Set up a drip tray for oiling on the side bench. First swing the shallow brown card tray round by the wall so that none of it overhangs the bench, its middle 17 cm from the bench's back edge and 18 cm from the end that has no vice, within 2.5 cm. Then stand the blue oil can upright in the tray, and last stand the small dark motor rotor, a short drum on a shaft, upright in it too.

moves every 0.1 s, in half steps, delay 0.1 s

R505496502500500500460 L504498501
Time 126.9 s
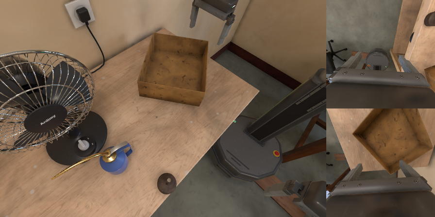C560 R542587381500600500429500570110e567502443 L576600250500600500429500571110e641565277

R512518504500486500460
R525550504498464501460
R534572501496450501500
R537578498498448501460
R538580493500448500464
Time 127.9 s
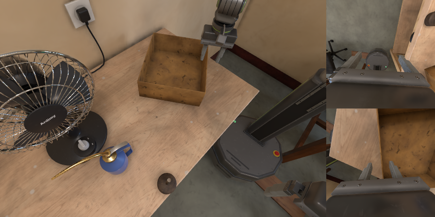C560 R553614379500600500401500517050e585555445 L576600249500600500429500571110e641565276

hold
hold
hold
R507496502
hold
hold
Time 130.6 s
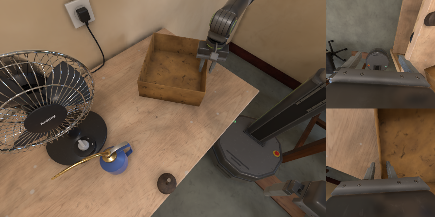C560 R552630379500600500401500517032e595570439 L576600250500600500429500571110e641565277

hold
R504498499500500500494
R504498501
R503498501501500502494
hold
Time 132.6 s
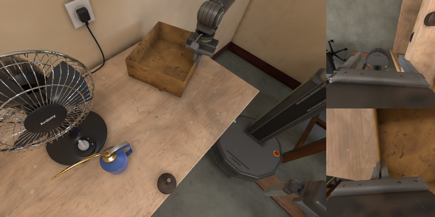C560 R541627385500600499411501546004e587561442 L576600250500600500429500571110e641565277

R472498518501524502500
R472496518501524502500
R474498515501524502500
R476502515501520502500
R483508512503514501500
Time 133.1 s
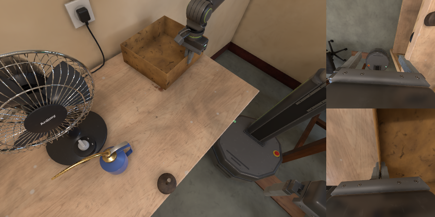C560 R533627390500600499424501565004e583558442 L576600250500600500429500571110e641565277

R492512507503508501500
R499510503
hold
hold
R502498499
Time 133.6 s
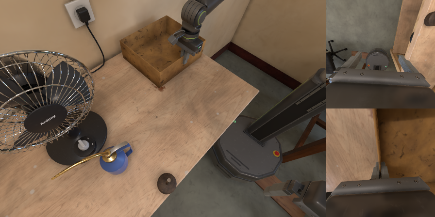C560 R530630391500600500429500571004e583560440 L576600250500600500429500571110e641565277

hold
R502500499500500500540
R502500499500500500540
R499500498500500500540
R499498498500500500540
R501492497500500500539
R501486497
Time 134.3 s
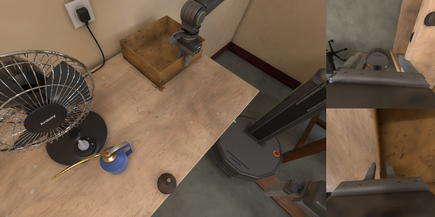C560 R529630391500600500429500571035e583561439 L576600250500600500429500571110e641565277

R501462497
R501426496499502503500
R485416474494502508500
R459438432489502517500
R443464397486502520500
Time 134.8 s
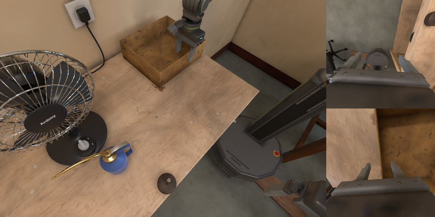C560 R526616386495600497430499571060e576551441 L576600250500600500429500571110e641565277

R442482380483504519500
R445490379481506517500
R448494380481506519500
R451498382483506519500
R454500380482506517500
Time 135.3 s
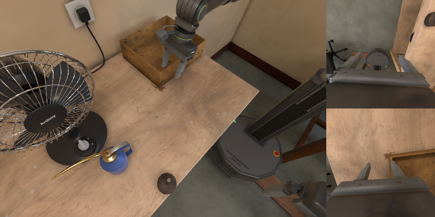C560 R510612353478596482433499575060e570571415 L576600250500600500429500571110e641565277

R454502380484506516500
R454502380485506518500
R456502380487508517500
R456500380488508515500
R459498381489508517500
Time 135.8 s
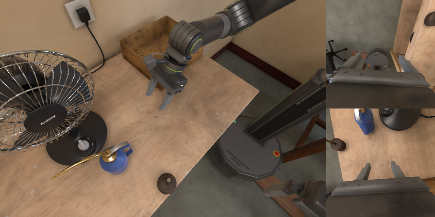C560 R498613323465589471438501578060e569578390 L576600250500600500429500571110e641565277

R461498380489508517500
R472498408492506513500
R490498459
hold
R503498508
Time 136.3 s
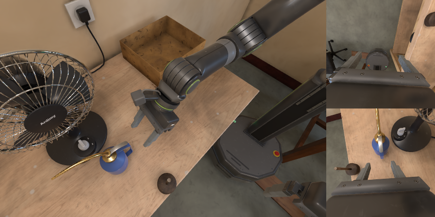C560 R489613297454582467442500582060e568577365 L576600249500600500429500571110e641565277

hold
hold
hold
R503500497
hold
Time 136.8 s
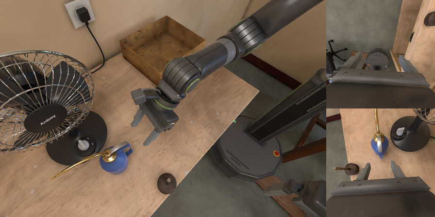C560 R489613298454582467442500582060e568577366 L576600250500600500429500571110e641565277

hold
hold
R483534487500498500494
R461568473
R463568473501498502500
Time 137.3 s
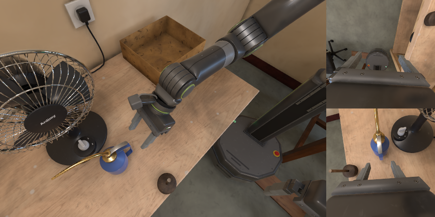C560 R486619296454582466442500581060e568576364 L576600250500600500429500571110e641565277

R474550479499498503500
R485534486498498501494
R493518492
R499506498501500502497
hold
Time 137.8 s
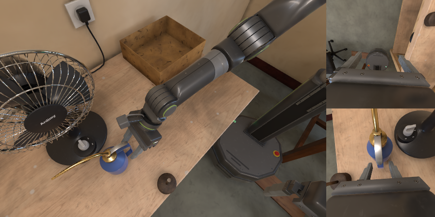C560 R479630291454582465440501580045e563568352 L576600250500600500429500571110e641565277

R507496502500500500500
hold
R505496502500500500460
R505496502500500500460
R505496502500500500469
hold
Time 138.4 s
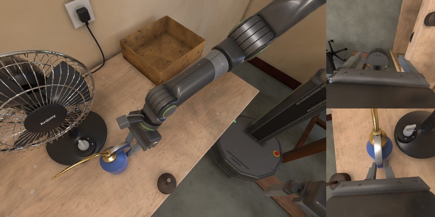C560 R479631291454582465440500580016e563567351 L576600250500600500429500571110e641565277

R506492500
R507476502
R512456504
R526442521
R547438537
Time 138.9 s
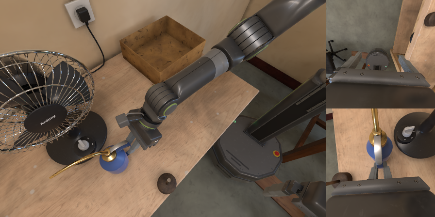C560 R479627291454582466440500580014e564569354 L575600250500600500429500571110e641565277

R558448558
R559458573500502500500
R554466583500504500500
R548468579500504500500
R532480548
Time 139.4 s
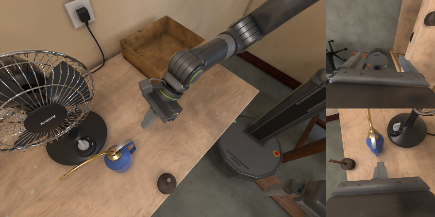C560 R493613308453581466442500581000e571581377 L576600250500600500429500571110e641565277

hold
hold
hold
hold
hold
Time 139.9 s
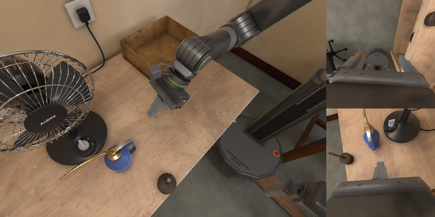C560 R496611313453581467442500582000e573582384 L576600249500600500429500571110e641565277

R497502491500498500540 L505498502
R490510476500496500540 L504498501
R484516465500496500540
R481518462500494500540
R478520461500494500540
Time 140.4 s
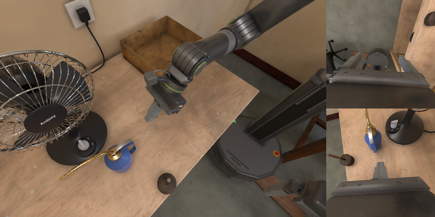C560 R493614308454582465440500580012e571581376 L576600250500600500429500571110e641565277

R478522461500494500500
R479524465500494500500
R478528467
R479530471501498502500
R481528477501498502500
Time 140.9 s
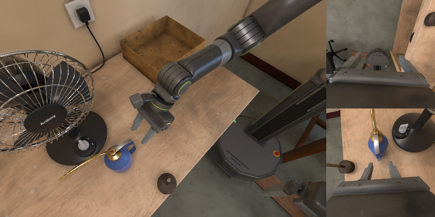C560 R487621299456582463436501577045e568577366 L576600250500600500429500571110e641565277

R486526484
R492522488
R493516492
R495510493
R499506498
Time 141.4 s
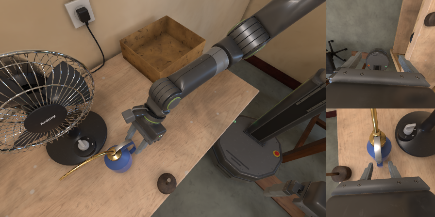C560 R481629294456582463436500577045e565571356 L576600250500600500429500571110e641565277

hold
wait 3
R504496501
R504496501500500500460
R504496501500500500460
R504496501500500500460
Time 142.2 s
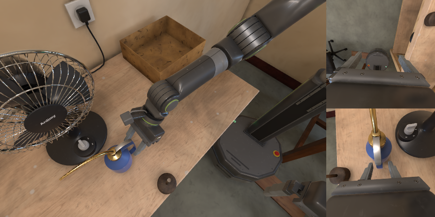C560 R481630293456582463436500577045e565571356 L576600250500600500429500571110e641565277

hold
R505496502500500500460
hold
hold
hold
R507484502
